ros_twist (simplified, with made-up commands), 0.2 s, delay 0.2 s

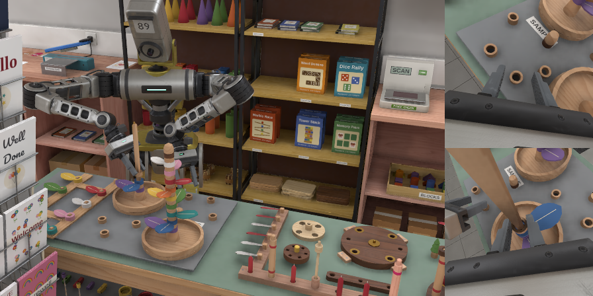R 467 -32 996, 46 56 -69, 78 -63 0, 26. L 439 135 925, 67 26 -69, 36 -93 1, 48. Base. Camera 2018 258 1800, -91 0 -42, 0 100 0

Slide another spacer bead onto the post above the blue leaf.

right_twist: {linear: {x: -0.002, y: 0.000, z: -0.022}, angular: {x: 0.00, y: 0.00, z: 0.00}}
right_gripper: {position: 0.041}
left_twist: {linear: {x: 0.000, y: 0.000, z: 0.000}, angular: {x: 0.00, y: 0.00, z: 0.00}}
left_gripper: {position: 0.048}
cmd_vel: {linear: {x: 0.000, y: 0.000}, angular: {z: 0.00}}
